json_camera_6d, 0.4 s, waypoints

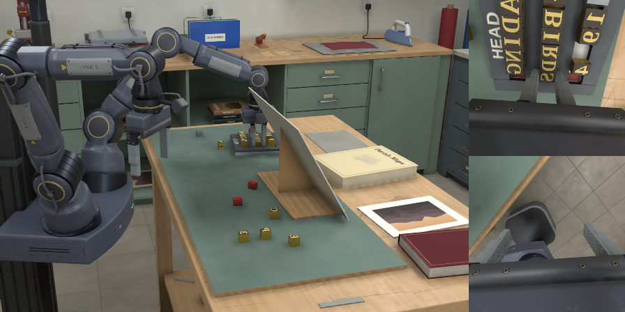R -189 12 1353, -1 93 36, -43 32 -84, 110. L 82 -49 2027, 2 93 36, 99 -6 10, 23. Base. Camera 1587, 0 -93 -36
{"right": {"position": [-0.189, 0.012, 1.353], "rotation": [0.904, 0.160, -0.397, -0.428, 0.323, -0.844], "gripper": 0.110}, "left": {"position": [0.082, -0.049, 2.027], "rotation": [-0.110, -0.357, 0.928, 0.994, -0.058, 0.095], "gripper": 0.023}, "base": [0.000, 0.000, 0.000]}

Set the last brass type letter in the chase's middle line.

{"right": {"position": [-0.189, 0.011, 1.353], "rotation": [0.908, 0.156, -0.390, -0.420, 0.325, -0.847], "gripper": 0.110}, "left": {"position": [0.080, -0.052, 2.037], "rotation": [-0.111, -0.354, 0.929, 0.994, -0.054, 0.098], "gripper": 0.000}, "base": [0.000, 0.001, 0.001]}
